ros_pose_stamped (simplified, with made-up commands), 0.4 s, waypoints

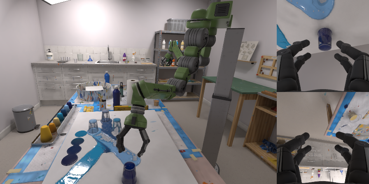R 526 -501 333, 35 -24 -91, 56 83 0, 61, tips 18 -39 146, 18 39 147, -18 39 147, -18 -39 147. L 153 791 147, -13 48 -87, -96 -28 0, 62, tips 18 39 146, 18 -39 147, -18 -39 147, -18 39 147. Base. Camera -120 1214 559, 48 -82 -31, -86 -52 3
right_pose: {position: {x: 0.5260, y: -0.5013, z: 0.3327}, orientation: {x: 0.286, y: 0.933, z: -0.063, w: 0.208}}
right_gripper: {position: 0.0614}
right_thumb: {thumb_x: 0.0184, thumb_y: -0.0389, thumb_z: 0.1465}
right_index: {index_x: 0.0184, index_y: 0.0385, index_z: 0.1466}
right_middle: {middle_x: -0.0184, middle_y: 0.0385, middle_z: 0.1466}
right_ring: {ring_x: -0.0184, ring_y: -0.0385, ring_z: 0.1466}
left_pose: {position: {x: 0.1525, y: 0.7909, z: 0.1470}, orientation: {x: -0.772, y: 0.581, z: 0.205, w: 0.156}}
left_gripper: {position: 0.0619}
left_thumb: {thumb_x: 0.0181, thumb_y: 0.0390, thumb_z: 0.1462}
left_index: {index_x: 0.0184, index_y: -0.0389, index_z: 0.1467}
left_middle: {middle_x: -0.0184, middle_y: -0.0386, middle_z: 0.1468}
left_ring: {ring_x: -0.0184, ring_y: 0.0385, ring_z: 0.1465}
base: {forward: 0.0000, left: 0.0000, turn_left: 0.000}

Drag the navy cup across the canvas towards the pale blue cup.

right_pose: {position: {x: 0.5258, y: -0.5012, z: 0.3329}, orientation: {x: 0.286, y: 0.933, z: -0.063, w: 0.207}}
right_index: {index_x: 0.0184, index_y: 0.0382, index_z: 0.1466}
right_middle: {middle_x: -0.0184, middle_y: 0.0382, middle_z: 0.1466}
right_ring: {ring_x: -0.0184, ring_y: -0.0382, ring_z: 0.1467}
left_pose: {position: {x: 0.1379, y: 0.8150, z: 0.1208}, orientation: {x: -0.772, y: 0.581, z: 0.205, w: 0.156}}
left_gripper: {position: 0.0503}
left_thumb: {thumb_x: 0.0181, thumb_y: 0.0340, thumb_z: 0.1462}
left_index: {index_x: 0.0184, index_y: -0.0316, index_z: 0.1462}
left_middle: {middle_x: -0.0184, middle_y: -0.0316, middle_z: 0.1463}
left_ring: {ring_x: -0.0184, ring_y: 0.0320, ring_z: 0.1461}
base: {forward: 0.0000, left: -0.0001, turn_left: 0.000}
